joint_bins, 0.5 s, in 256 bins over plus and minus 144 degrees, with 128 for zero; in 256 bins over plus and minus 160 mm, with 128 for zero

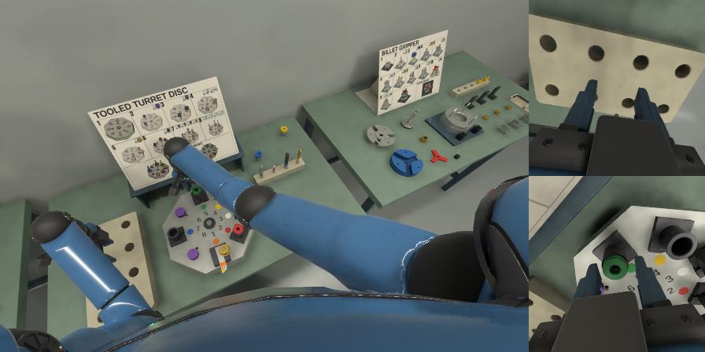R joints -37 46 39 0 -85 53, 558 148 959, 0 0 -100, -28 -96 0, 47. L joints 35 3 110 0 -112 -111, 375 425 972, 0 0 -100, -97 -25 0, 52. Torso joints 807. Base. Head -11 58. Camera 98 -13 1718, 52 -10 -85, -20 -98 0

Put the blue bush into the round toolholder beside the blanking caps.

136 113 156 128 114 120 136 128 128 128 128 128 128 140 128 128 128 128 128 128
